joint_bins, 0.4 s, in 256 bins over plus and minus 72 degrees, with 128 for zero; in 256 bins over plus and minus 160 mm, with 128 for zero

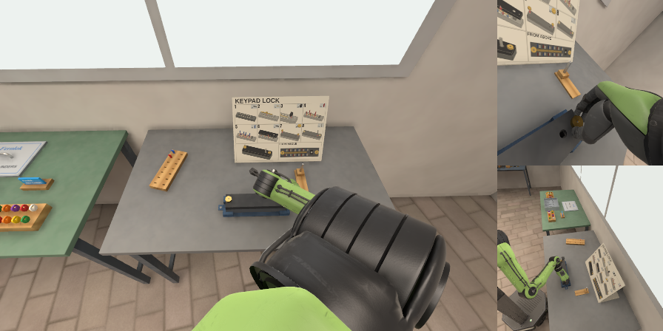R joints -17 36 107 -103 113, 286 -440 76, 0 0 -100, -28 -96 0, 17, tips 14 30 124, 24 62 125, 6 61 125, -10 43 56. Torso joints 887. Base. Head -46 52. Camera 102 -54 785, 43 -45 -78, -72 -70 0

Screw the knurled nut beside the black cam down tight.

136 124 121 116 145 64 126 119 129 129 135 129 128 133 129 128 128 128 128 128 128 128 128 128
